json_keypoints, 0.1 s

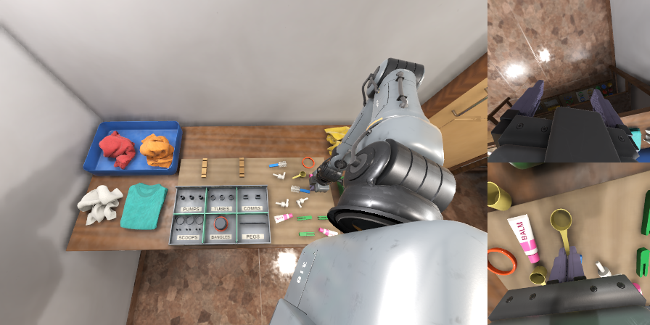R 25 -473 34, 0 0 -100, -47 88 0, 7. L 300 400 179, 0 0 -100, 100 0 0, 94. Base. Camera 190 -54 931, 21 -38 -90, -87 -48 0
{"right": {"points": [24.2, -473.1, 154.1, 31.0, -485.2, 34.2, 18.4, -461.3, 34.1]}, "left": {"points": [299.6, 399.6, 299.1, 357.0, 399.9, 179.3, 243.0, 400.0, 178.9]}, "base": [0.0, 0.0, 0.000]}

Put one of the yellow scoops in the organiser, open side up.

{"right": {"points": [24.7, -471.8, 178.1, 29.8, -480.9, 58.1, 20.3, -462.9, 58.1]}, "base": [0.1, 0.1, 0.000]}
